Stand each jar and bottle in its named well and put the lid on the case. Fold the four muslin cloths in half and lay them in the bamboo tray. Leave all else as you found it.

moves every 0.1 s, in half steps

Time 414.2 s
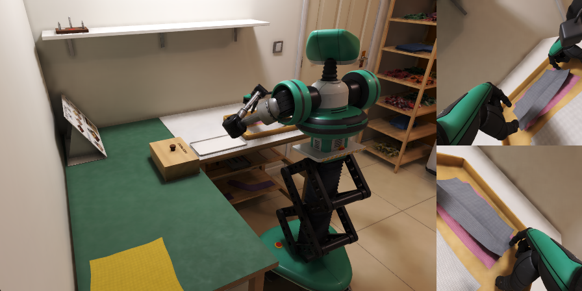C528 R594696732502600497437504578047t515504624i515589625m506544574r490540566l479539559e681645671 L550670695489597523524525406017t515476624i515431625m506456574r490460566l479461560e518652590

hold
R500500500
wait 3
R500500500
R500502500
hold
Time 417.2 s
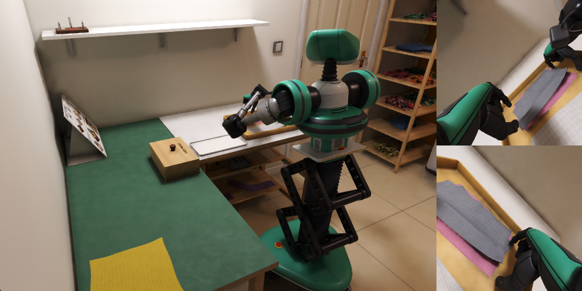C528 R591694736500600500438500578048t515504624i516591625m506544574r490540566l479539559e678645671 L550670695489597523524525406017t515476624i515431625m506456574r490460566l479461560e518652590

R504474493511504506500t500509500i499490500
R502480488513506509500t500512500i499487500
R501488486512506511500t500512500i500487500
R500492488514506511500t500510500i500488500e526504493
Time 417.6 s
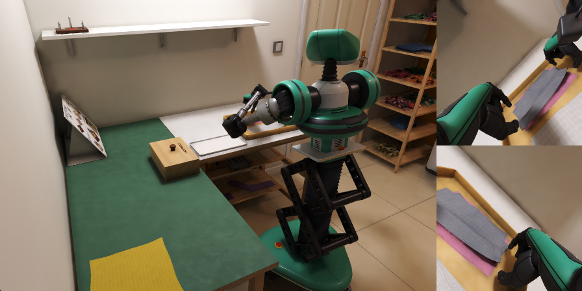C528 R591690734494599509441490580030t515516624i515577625m506544574r490540566l479539559e683646670 L550670695489597523524525406017t515476624i515431625m506456574r490460566l479461560e518652590

R499496485514506509500t500509500i500489500
R499496484514506509500t500508500i500495500
R499498484514506511500t500502500i500496500
R501498486514506511500t500503500
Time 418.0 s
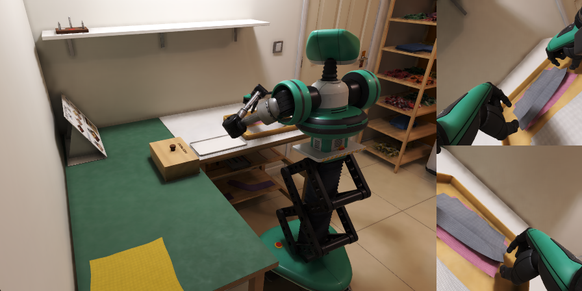C528 R591689732489598518445478581016t515525624i515568625m506544574r490540566l479539559e688648668 L550670695489597523524525406017t515476624i515431625m506456574r490460566l479461560e518652590

R499498484514506509500i501495499m500500499
R499498484514506509500t500501500i500499500m500499500
R499498485514506509500t500503499i500496499
R499500485514506511500t500501500i499502500
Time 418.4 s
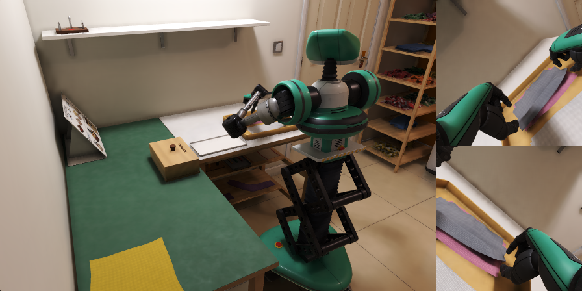C528 R590689729483594531451465580012t515527624i515565625m506543574r490540566l479539559e691652664 L550670695489597523524525406017t515476624i515431625m506456574r490460566l479461560e518652590

R498500487514506511500
R498502489514506509500m500501500
R493510496509504506500
R489520502
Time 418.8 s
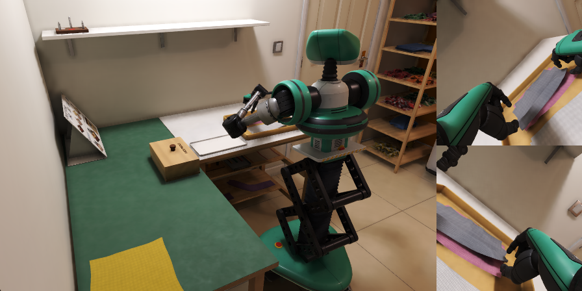C528 R590689727478589540457454578013t515527624i515567625m506544574r490540566l479539559e692656661 L550670695489597523524525406017t515476624i515431625m506456574r490460566l479461560e518652590

R489522506502500500500
R490520508
R493514507
R495508503
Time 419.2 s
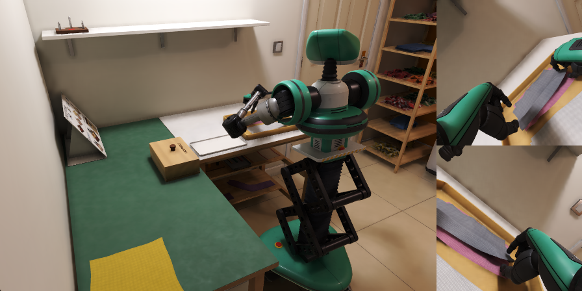C528 R587694729478589541457454578013t515527624i515567625m506544574r490540566l479539559e689658660 L550670695489597523524525406017t515476624i515431625m506456574r490460566l479461560e518652590

hold
hold
hold
R500498502
R497498505
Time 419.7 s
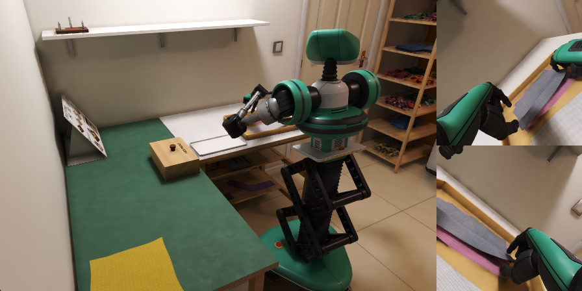C528 R587694729478589541457454578013t515527624i515567625m506544574r490540566l479539559e689658660 L550670695489597523524525406017t515476624i515431625m506456574r490460566l479461560e518652590

R494498507
R497498505
hold
hold
R500500500t500503500i500499500
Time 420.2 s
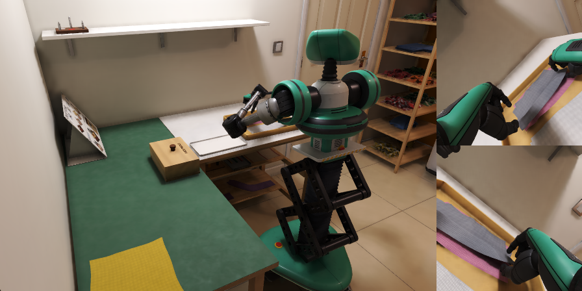C528 R587694730478589541457454578013t515527624i515567625m506544574r490540566l479539559e688658661 L550670695489597523524525406017t515476624i515431625m506456574r490460566l479461560e518652590

Rt500505500i500496500
Rt500505500
Rt500504500i500496500
R500498500t500504500i500496500
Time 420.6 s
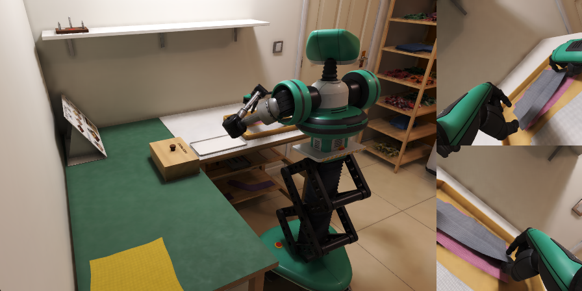C528 R586694730478589541457454578006t515533624i515563625m506544574r490540566l479539559e688658661 L550670695489597523524525406017t515476624i515431625m506456574r490460566l479461560e518652590

Rt500504500i500496500e501494504
Rt500504500i500496500
Rt500504500i501496500
Rt500504500i501496500
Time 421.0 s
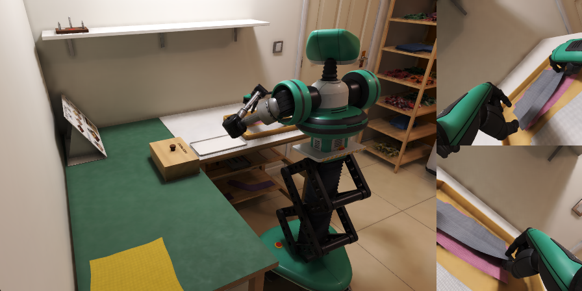C528 R586694730478589541457454578000t515537624i516558625m506544574r490540566l479539559e688657661 L550670695489597523524525406017t515476624i515431625m506456574r490460566l479461560e518652590

Rt500504500i501496500
Rt500505500i500496500
Rt500505500i500496500
Rt500506500i500495500
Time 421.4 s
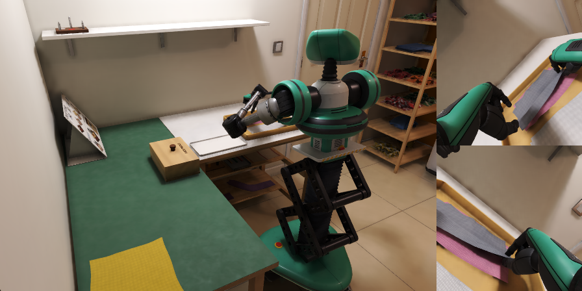C528 R586694730478589541457454578000t515540625i516556626m506544574r490540566l479539559e688657661 L550670695489597523524525406017t515476624i515431625m506456574r490460566l479461560e518652590

Rt500507499i501493499
Ri501492498
Rt501508498
Rt502517495i503484495m500500498r500500498l500500498
Rt502523492i504478491m500500497r500500497
Rt502525491i504476490m500500497r500500497l501500497
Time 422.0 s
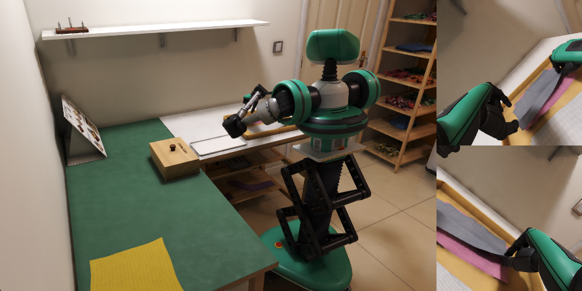C528 R586694730478589541457454578000t515540626i517555627m506544572r490540564l479539558e688657661 L550670695489597523524525406017t515476624i515431625m506456574r490460566l479461560e518652590

Rm500500497r500500497
Rm500500497r500500497l501501497
Rm500500497r500500497
Rm500500497r500500497l500500498
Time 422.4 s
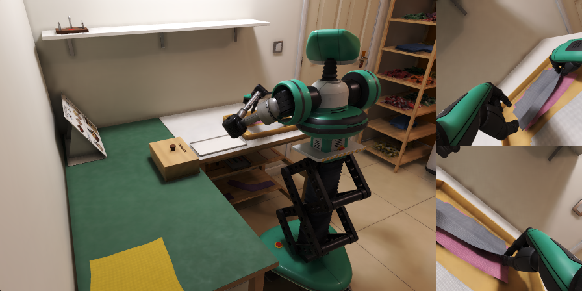C528 R586694730478589541457454578000t515541626i517555627m506544569r490540561l479540555e688657661 L550670695489597523524525406017t515476624i515431625m506456574r490460566l479461560e518652590

Rm500500497r500501497l500500498
Rm500500497l500500498
Rm500500497r500501498l500501498
Rm500500497
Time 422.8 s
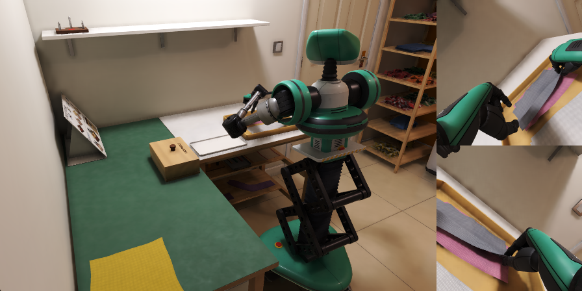C528 R586694730478589541457454578000t515541626i517555627m506544565r490541558l479540552e688657661 L550670695489597523524525406017t515476624i515431625m506456574r490460566l479461560e518652590

Rm500501498r499501499l500501499
Rl500501499
Rr500501499
Rr500501499
Rr500502499
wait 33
R500498498
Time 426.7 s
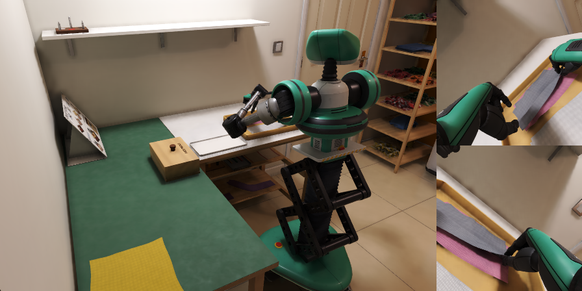C528 R586694730478589541457454578000t515541626i517555627m506545563r490543556l478541551e688657661 L550670695489597523524525406017t515476624i515431625m506456574r490460566l479461560e518652590

R500494498
R500490498
R502486498
R503486496
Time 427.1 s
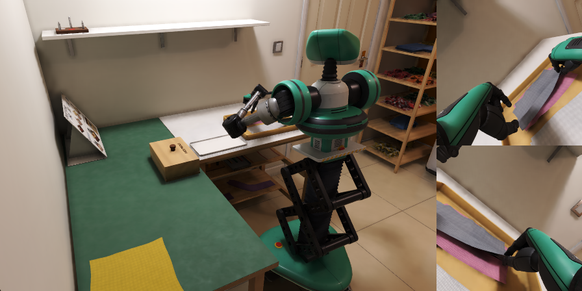C528 R587692730478589541457454578000t515541626i517555627m506545563r490543556l478541551e688657661 L550670695489597523524525406017t515476624i515431625m506456574r490460566l479461560e518652590

R503484496
R503484495
R505486495
R504488493498500500500
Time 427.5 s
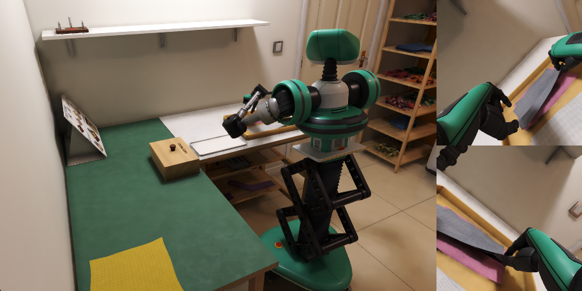C528 R588689729478589541457454578000t515541626i517555627m506545563r490543556l478541551e690656662 L550670695489597523524525406017t515476624i515431625m506456574r490460566l479461560e518652590

R504488493
R506486493498500500500
R506486493498500500500
R506488493
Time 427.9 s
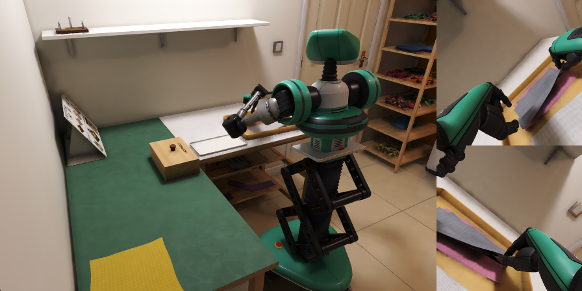C528 R588686727478589539457455578000t515541626i517555627m506545563r490543556l478541551e691655662 L550670695489597523524525406017t515476624i515431625m506456574r490460566l479461560e518652590

R504488493498500500500
R503492495
R503494496
hold
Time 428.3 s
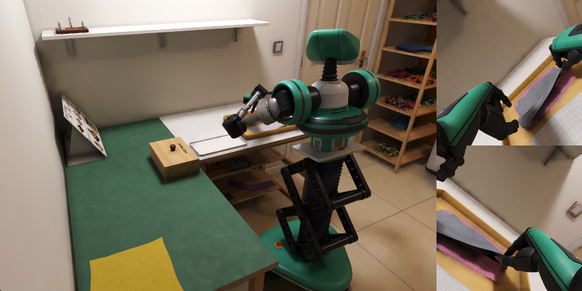C528 R589685726478590539457456579000t515541626i517555627m506545563r490543556l478541551e692655662 L550670695489597523524525406017t515476624i515431625m506456574r490460566l479461560e518652590

R500498498
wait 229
R500498500
R498492500498500498500 L495498497501500496500
R496486499 L489496496502500492500
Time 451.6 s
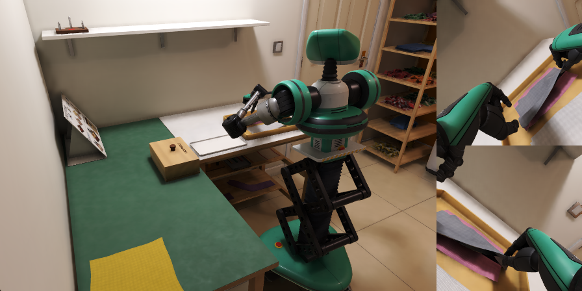C528 R589684726479590538457457579000t515541626i517555627m506545563r490543556l478541551e692654662 L549670695491597524525525406017t515476624i515431625m506456574r490460566l479461560e518652589

R494478499 L481496492503498486500
R492472498496500499500 L478494489502498482500
R490468498496500497500 L474494489502498480500
R490466500496500497500e489482516 L474494489502500480500
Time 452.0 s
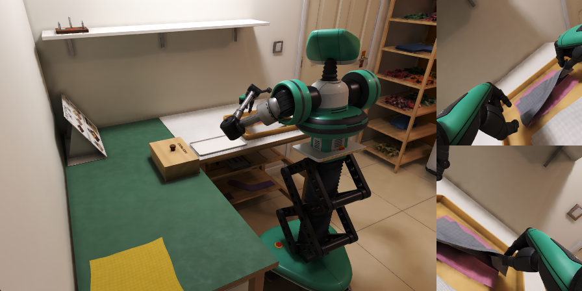C528 R587678726480591536456459580000t515541626i517555627m506545563r490543556l478541551e690653664 L545669693503597525529523407017t515476624i515431625m506456574r490460566l479461560e515652584

R490466498496498497500 L474494489502498478500
R490466500496500497500 L473494490502498478500
R488468498496500497500 L473494490502498478500
R488468498496500497500 L471494492502498478500
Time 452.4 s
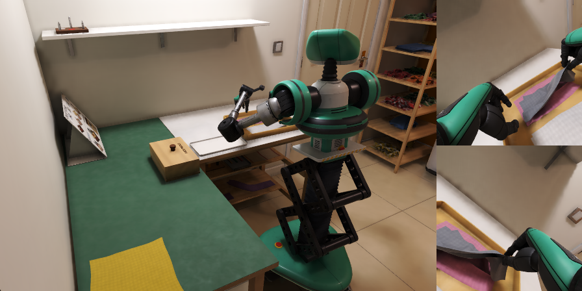C528 R585672725482592534455461581000t515541626i517555627m506545563r490543556l478541551e687650667 L540668691516595526533520408017t515476624i515431625m506456574r490460566l479461560e512651578

R487466495496500497500 L471496492502498478500
R487468495496500497500 L471496494504500478500e487490475
R485468495496500499500 L475498495504500478500
R485470495496500499500 L474496497502498480500
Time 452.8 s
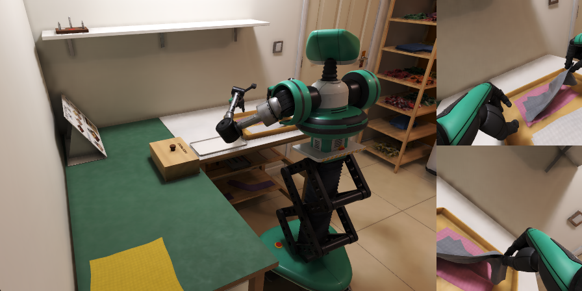C528 R582665724483593531455465582000t515541626i517555627m506545563r490543556l478541551e683648669 L534667690532590529537516408017t515476624i515431625m506456574r490460566l479461560e510650573

R483470494496500497500 L476498497502498480500
R483472494496500497500 L476498499504500478500
R481470492 L476500499502500478500
R481470492496500497500 L474498499502498478500
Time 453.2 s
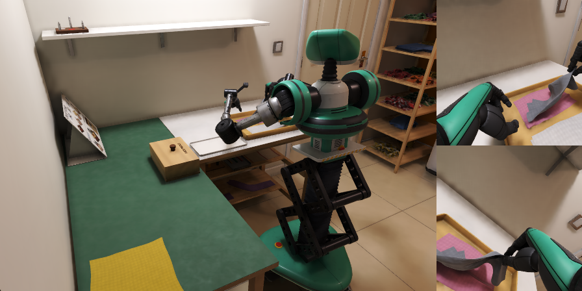C528 R579660723484594529454467582000t515541626i517555627m506545563r490543556l478541551e678646671 L530667690544584530539512409017t515476624i515431625m506456574r490460566l479461560e510650571

R481470492 L476498499504498478500
R481472492496500499500 L476498499504498478500
R483472492496500499500 L476498499502500480500
R485474495 L478498500502500482500
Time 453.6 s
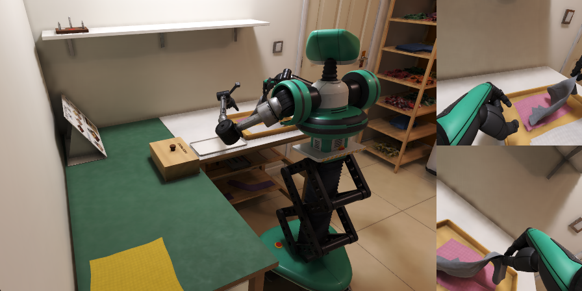C528 R574653721485595526454470583000t515541626i517555627m506545563r490543556l478541551e673643673 L525666690558575532541507409017t515476624i515431625m506456574r490460566l479461560e510650569

R487480495498500498500e484482507 L484500501503500484500
R491486496 L487500502502498488500
R495490497
hold
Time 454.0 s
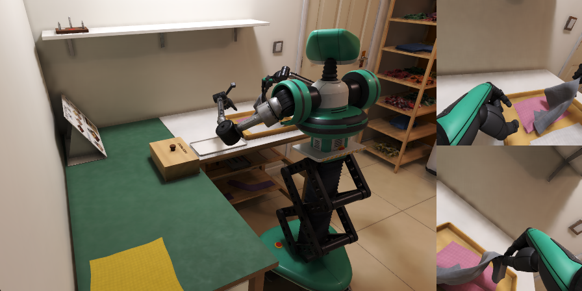C528 R572651720486596526454471584000t515541626i517555627m506545563r490543556l478541551e670640674 L523666690563570534542505410017t515476624i515431625m506456574r490460566l479461560e510651569

hold
hold
hold
hold
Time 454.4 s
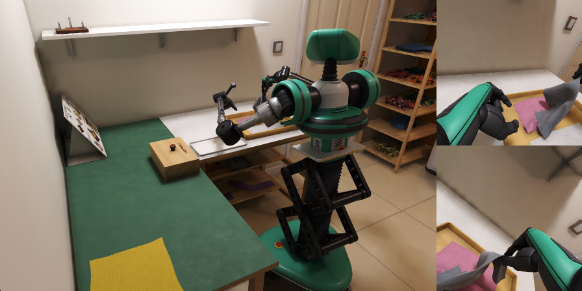C528 R572651720486596526454471584000t515541626i517555627m506545563r490543556l478541551e670640674 L523666690562571533542505410017t515476624i515431625m506456574r490460566l479461560e510651569

hold
hold
hold
hold
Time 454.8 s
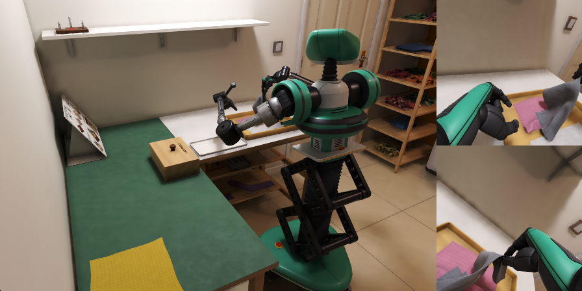C528 R572651720486596526453471584000t515541626i517555627m506545563r490543556l478541551e670640674 L523666690562571533542505410017t515476624i515431625m506456574r490460566l479461560e510651569

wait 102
R500492500 L502500500500500498500
R498484500 L504502503501500496500
R498472500 L505504505501502494500
R496466499 L507504506502502492500
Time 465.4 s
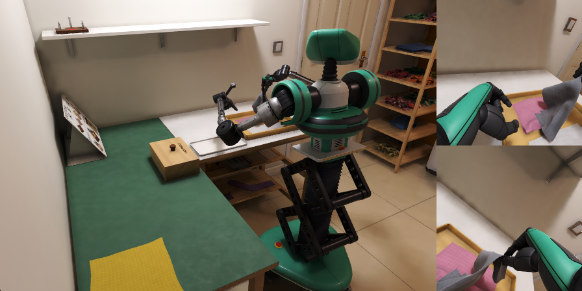C528 R572649720486596525453471584000t515541626i517555627m506545563r490543556l478541551e669639674 L523666691564569534542505410017t515476624i515431625m506456574r490460566l479461560e511652569

R496460499 L507506507504500493500
R496460499 L507506507504500491500
R496458499 L509506508502500490500
R496458499 L509506508502500490500
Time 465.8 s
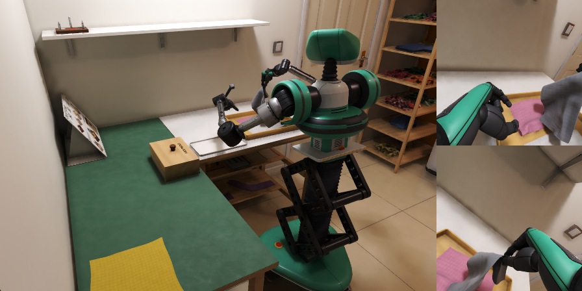C528 R571641720486596525453471584000t515541626i517555627m506545563r490543556l478541551e667636675 L525667692568564534542504409017t515476624i515431625m506456574r490460566l479461560e512654571

R496458499 L509506508502500492500
R496458497 L509506508504500493500
R495458497 L511506508504500491500
R494458499 L509506508502500490500
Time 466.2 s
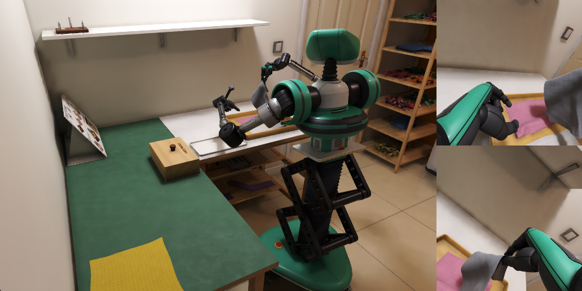C528 R570631720486596525453471584000t515541626i517555627m506545563r490543556l478541551e663632676 L527669695573559536542503409017t515476624i515431625m506456574r490460566l479461560e514656572

R496458499 L509506508502500490500
R496458499 L509506508502500490500
R496458499 L509506508504500493500
R496460499e489472504 L509504508504500493500
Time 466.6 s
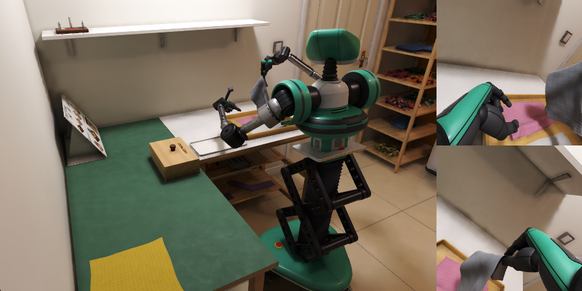C528 R569623720486596525453471584000t515541626i517555627m506545563r490543556l478541551e660627677 L529670696576554536542501409017t515476624i515431625m506456574r490460566l479461560e516658574

R496460499 L509506508502500490500
R496464497 L507506507502500492500
R496470497 L505504505501500494500
R498478500 L505502503501500494500
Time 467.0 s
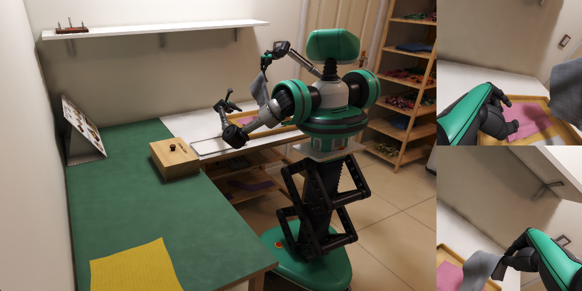C528 R568615719486596525453471584000t515541626i517555627m506545563r490543556l478541551e658622677 L531671698579548537542500409017t515476624i515431625m506456574r490460566l479461560e518659575

R500488500
hold
L500500500
hold
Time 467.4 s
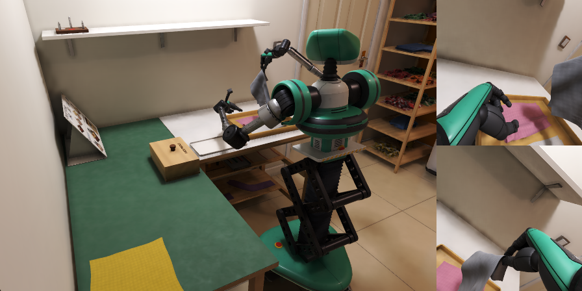C528 R568613719486596525453471584000t515541626i517555627m506545563r490543556l478541551e657621677 L531671698580547537542500409017t515476624i515431625m506456574r490460566l479461560e518660575

hold
hold
hold
hold
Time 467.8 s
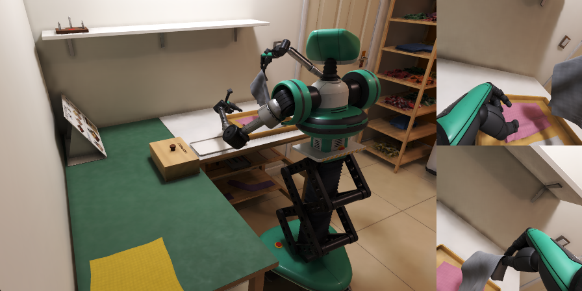C528 R568613719486596525453471584000t515541626i517555627m506545563r490543556l478541551e657621677 L531671698580547537542500409017t515476624i515431625m506456574r490460566l479461560e518660575

hold
hold
hold
hold
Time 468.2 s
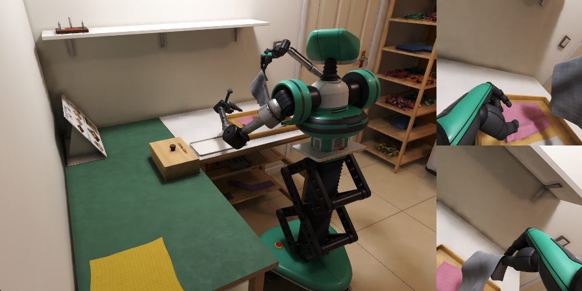C528 R568613719486596525453471584000t515541626i517555627m506545563r490543556l478541551e657621677 L531671698580547537542500409017t515476624i515431625m506456574r490460566l479461560e518660575

hold
hold
R498498500500496500500 L502498500502502500500
R498498500500492500500 L505498503502502498500
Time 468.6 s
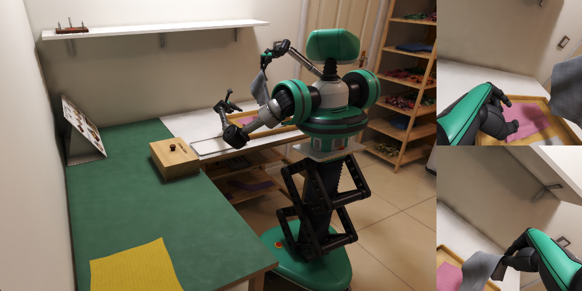C528 R568613719486596525452471583000t515541626i517555627m506545563r490543556l478541551e657621677 L531671698580547537541500409017t515476624i515431625m506456574r490460566l479461560e518660575

R498498502500488502500 L509496508501502496500
R497498504500484502500 L510494510501504494500
R495498503500482500500 L512494511504504493500
R495498503500480500500 L512494511504504493500
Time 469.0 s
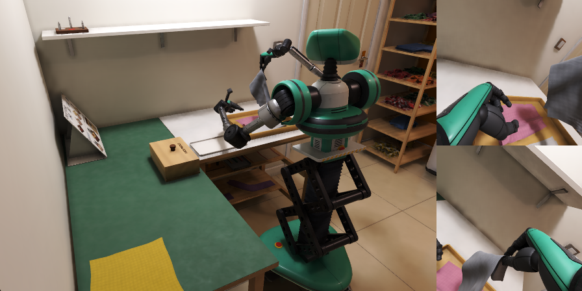C528 R567613720483596523442471576000t515541626i517555627m506545563r490543556l478541551e659622678 L534670700583542535539500408017t515476624i515431625m506456574r490460566l479461560e520660578

R496496501500480500500 L513494509502504492500
R496496501500480500500 L510494510502504492500
R494496501500480500500 L512494511504504493500
R495498503500478502500 L512494511503504495500
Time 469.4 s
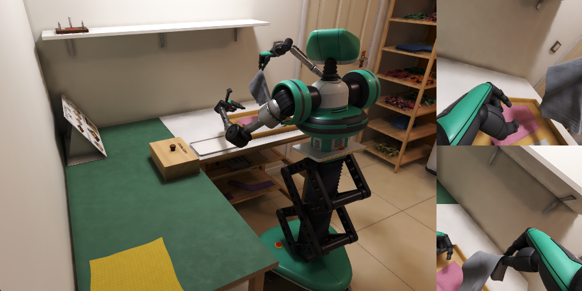C528 R566612720479596520432471567000t515541626i517555627m506545563r490543556l478541551e660623678 L536669702587537533536499407017t515476624i515431625m506456574r490460566l479461560e522661581

R495498503500478502500 L512494511503504495500
R496498501500480500500 L512494511504506493500
R494496501500480500500 L512494511502506492500
R494496501500480500500 L510494510502504492500
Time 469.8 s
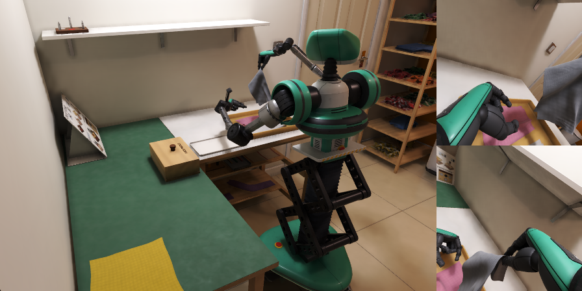C528 R564612721476596517422471556000t515541626i517555627m506545563r490543556l478541551e660623678 L539667705590532530532499405017t515476624i515431625m506456574r490460566l479461560e524661585

R493496503500480500500 L513494509504504493500
R495498503500480500500 L513494509503504495500
R495496503500480502500 L512494511501504494500
R495496503500480502500 L512494511502504492500
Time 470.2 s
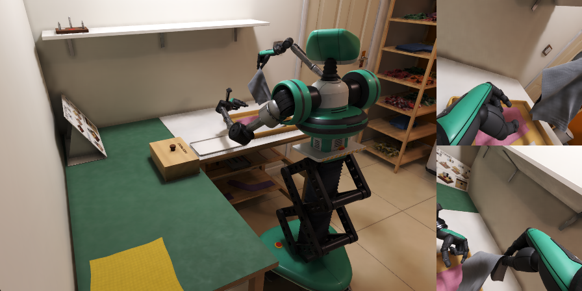C528 R563612721474596513415471543000t515540626i517555627m506545563r490543556l478541551e659622678 L541666707592527528530499404017t515476624i515431625m506456574r490460566l479461560e526662588

R495498503500480500500 L512494511504504493500
R495498503500480500500 L512494511504504493500
R494496501500480500500 L510494510504504493500
R494498501500480500500 L512494511502504492500
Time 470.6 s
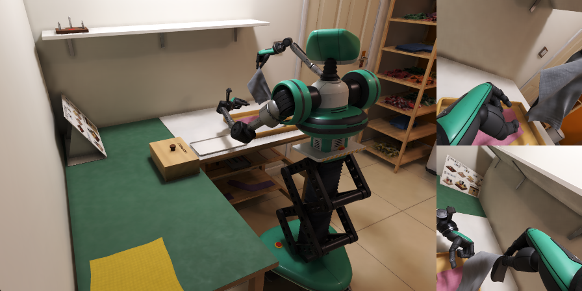C528 R562611721472596509409471530000t515540626i517555627m506545563r490543556l478541551e657621677 L544665709594521526526500404017t515476624i515431625m506456574r490460566l479461560e528662592

R495498503500480500500 L512494511501504494500
R495498503500480500500 L512494511503504495500
R495496503500480500500 L510494510504504493500
R495498503500482500500 L511494508502504492500
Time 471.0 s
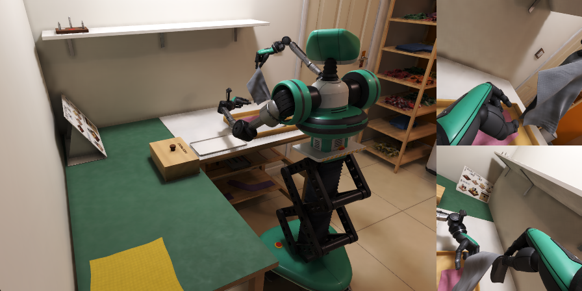C528 R561611722472596504406471516000t515540626i517555627m506545563r490543556l478541551e653619677 L546663711596516523524500403017t515476624i515431625m506456574r490460566l479461560e531661595

R496498501500486500500 L509496506
R498498500502490500500 L507498506500502498500
hold
R500498500500498500500
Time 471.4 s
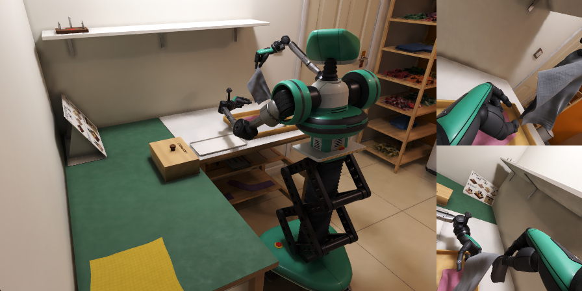C528 R560611722471596503405471510000t515540626i517555627m506545563r490543556l478541551e651617676 L548663712596514522522500402017t515476624i515431625m506456574r490460566l479461560e532660597

hold
hold
hold
hold
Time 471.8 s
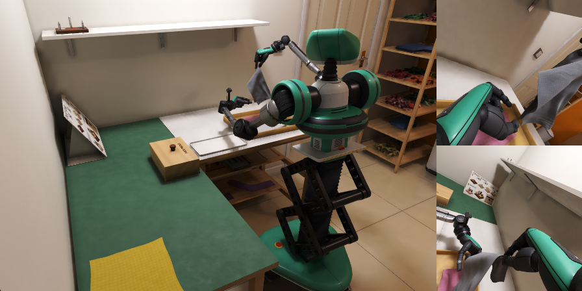C528 R560611722471596503405471510000t515540626i517555627m506545563r490543556l478541551e651617676 L548663712596515522522500403017t515476624i515431625m506456574r490460566l479461560e532660597

hold
hold
hold
hold
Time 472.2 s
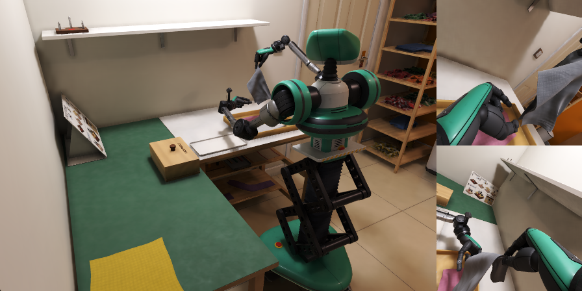C528 R560611722471596503405471510000t515540626i517555627m506545563r490543556l478541551e651617676 L548663712596515522522500403017t515476624i515431625m506456574r490460566l479461560e532660597

hold
hold
hold
hold
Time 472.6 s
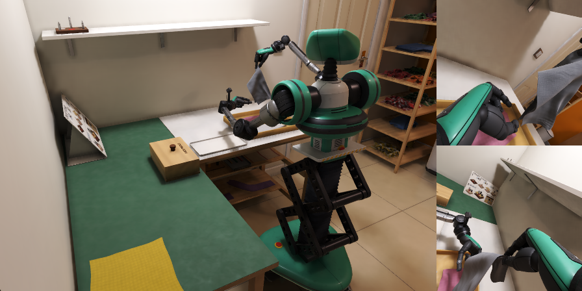C528 R560611722471596503405471510000t515540626i517555627m506545563r490543556l478541551e651617676 L548663712596515522522500403017t515476624i515431625m506456574r490460566l479461560e532660597

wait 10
L504500499
L509500496
L515500495
L518502493
